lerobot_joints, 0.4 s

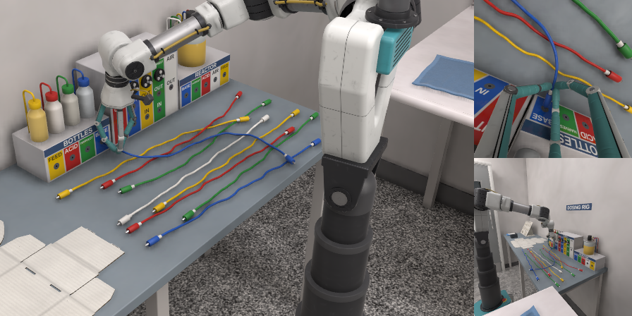R joints 77 25 -102 79 75 -68 -17, 671 -120 816, 10 -2 -99, 25 97 0, 4, tips 0 -8 200, 8 4 200, 0 7 197. Torso joints 428. Base. Camera -275 1092 1795, 37 -75 -55, -89 -46 3
{"j1.pos": 76.7, "j2.pos": 25.1, "j3.pos": -101.8, "j4.pos": 78.8, "j5.pos": 74.6, "j6.pos": -68.5, "j7.pos": -17.1, "grip.pos": 2, "thumb_x.pos": 0.0, "thumb_y.pos": -8.5, "thumb_z.pos": 200.1, "index_x.pos": 8.3, "index_y.pos": 4.3, "index_z.pos": 200.2, "middle_x.pos": -0.4, "middle_y.pos": 7.1, "middle_z.pos": 196.8, "t1.pos": 428.3, "forward.pos": 0.0, "left.pos": 0.0, "turn_left.pos": 0.0}

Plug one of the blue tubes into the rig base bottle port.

{"j1.pos": 77.2, "j2.pos": 26.4, "j3.pos": -103.8, "j4.pos": 83.6, "j5.pos": 67.8, "j6.pos": -66.7, "j7.pos": -16.4, "grip.pos": 0, "thumb_x.pos": 0.0, "thumb_y.pos": 3.4, "thumb_z.pos": 196.2, "index_x.pos": -4.6, "index_y.pos": -2.8, "index_z.pos": 195.2, "middle_x.pos": 1.0, "middle_y.pos": -0.1, "middle_z.pos": 195.7, "t1.pos": 428.3, "forward.pos": 0.0, "left.pos": 0.0, "turn_left.pos": 0.0}
